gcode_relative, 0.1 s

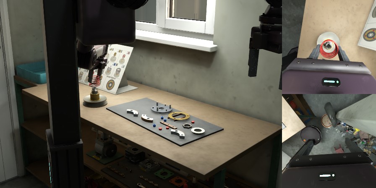R 343 -494 1227, 0 0 -100, 0 -100 0, 110. L 136 633 942, -15 21 -97, 81 59 0, 57. Base. Camera -236 -1201 1466, 31 90 -31, 94 -33 0

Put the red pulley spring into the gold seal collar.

T2 G91 G1 X-0.3 Y-0.1 Z-2.4 A0.0 B0.0 C0.0 S47.2
